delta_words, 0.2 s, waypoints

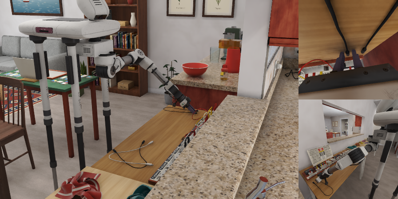R 325 828 2082, 69 71 -16, 23 0 97, 24. Base. Camera 1564, 0 33 94, 100 1 0

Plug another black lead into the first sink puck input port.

R down 2 tipaway 0 close 24
